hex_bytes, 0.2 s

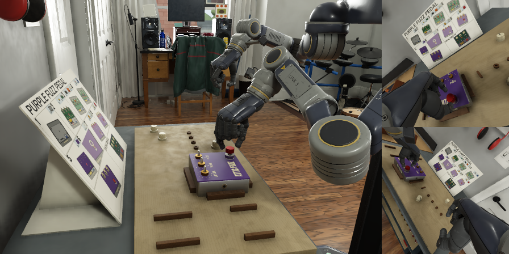R 118 229 1036, -2 100 -2, -82 -3 -57, 18, tips 17 24 106, 17 70 108, 6 44 74, -10 40 66, -21 39 60. L 107 305 716, -2 100 -1, 95 2 31, 16, tips 15 -25 124, 15 -69 125, 6 -43 74, -10 -40 66, -21 -39 59. Base. Camera 405, 0 34 94, 100 -1 0

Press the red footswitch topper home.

800800800800800800CF68008008008008008008008008008008008008008008008008527AA7178527F8D49800800800800800800800800800800800800800800800800800800
